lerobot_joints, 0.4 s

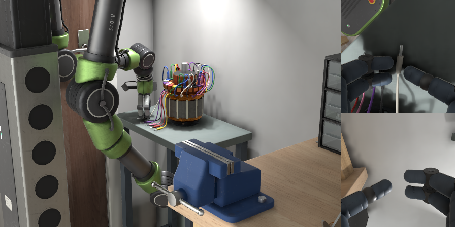R joints 4 -22 62 -141 -57 66, 391 -283 -2, 100 7 0, -7 100 1, 14, tips 0 -16 130, 12 15 131, -12 15 131. L joints 8 -5 96 -17 -69 -137, 440 276 4, -13 -19 -97, 66 72 -23, 13, tips 0 15 129, 12 -14 131, -12 -14 131. Torso joints 665. Base. Camera -619 -1354 672, 55 77 -32, 81 -59 -1
{"right_j1.pos": 4.4, "right_j2.pos": -22.3, "right_j3.pos": 62.1, "right_j4.pos": -141.0, "right_j5.pos": -56.8, "right_j6.pos": 66.4, "right_grip.pos": 11, "right_thumb_x.pos": 0.0, "right_thumb_y.pos": -16.3, "right_thumb_z.pos": 129.9, "right_index_x.pos": 11.5, "right_index_y.pos": 15.4, "right_index_z.pos": 130.7, "right_middle_x.pos": -11.5, "right_middle_y.pos": 15.1, "right_middle_z.pos": 130.6, "left_j1.pos": 7.8, "left_j2.pos": -5.4, "left_j3.pos": 96.3, "left_j4.pos": -16.6, "left_j5.pos": -69.4, "left_j6.pos": -136.7, "left_grip.pos": 10, "left_thumb_x.pos": 0.0, "left_thumb_y.pos": 15.4, "left_thumb_z.pos": 129.4, "left_index_x.pos": 11.5, "left_index_y.pos": -14.3, "left_index_z.pos": 130.6, "left_middle_x.pos": -11.5, "left_middle_y.pos": -14.4, "left_middle_z.pos": 130.8, "t1.pos": 665.4, "forward.pos": 0.0, "left.pos": 0.0, "turn_left.pos": 0.0}

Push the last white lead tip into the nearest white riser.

{"right_j1.pos": 4.4, "right_j2.pos": -22.3, "right_j3.pos": 62.1, "right_j4.pos": -141.0, "right_j5.pos": -56.8, "right_j6.pos": 66.4, "right_grip.pos": 11, "right_thumb_x.pos": 0.0, "right_thumb_y.pos": -16.2, "right_thumb_z.pos": 130.0, "right_index_x.pos": 11.5, "right_index_y.pos": 15.3, "right_index_z.pos": 130.8, "right_middle_x.pos": -11.5, "right_middle_y.pos": 15.2, "right_middle_z.pos": 130.7, "left_j1.pos": 7.9, "left_j2.pos": -5.6, "left_j3.pos": 96.3, "left_j4.pos": -16.5, "left_j5.pos": -69.2, "left_j6.pos": -137.1, "left_grip.pos": 3, "left_thumb_x.pos": 0.0, "left_thumb_y.pos": 10.4, "left_thumb_z.pos": 129.4, "left_index_x.pos": 11.5, "left_index_y.pos": -9.3, "left_index_z.pos": 130.6, "left_middle_x.pos": -11.5, "left_middle_y.pos": -9.4, "left_middle_z.pos": 130.8, "t1.pos": 665.4, "forward.pos": -0.1, "left.pos": 0.0, "turn_left.pos": 0.0}
